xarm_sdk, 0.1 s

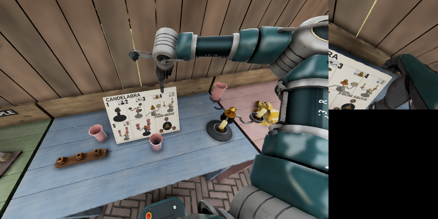R 575 -124 354, 0 -2 -100, 98 -21 1, 90, tips 15 -6 124, 21 99 125, 4 99 125, -13 99 121, -28 99 105. Base. Camera 131 -23 661, 66 -17 -74, -25 -97 0
arm.set_servo_cartesian([574.7, -124.0, 354.3, 179.5, 1.0, 78.1])
arm.set_gripper_position(796)
arm.move_thumb(14.8, -5.7, 124.1)
arm.move_index(21.1, 99.2, 125.3)
arm.move_middle(3.7, 99.1, 125.4)
arm.move_ring(-12.7, 99.2, 121.4)
arm.move_little(-27.9, 99.0, 105.1)
base.move(0.0, 0.0, 0.0)

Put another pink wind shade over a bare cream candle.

arm.set_servo_cartesian([574.3, -55.1, 350.7, 179.5, 0.5, 87.1])
arm.set_gripper_position(793)
arm.move_thumb(14.8, -5.6, 124.1)
arm.move_index(21.0, 99.6, 125.3)
arm.move_middle(3.7, 99.5, 125.4)
arm.move_ring(-12.6, 99.1, 121.1)
arm.move_little(-27.8, 99.6, 105.1)
base.move(0.0, 0.1, 0.0)
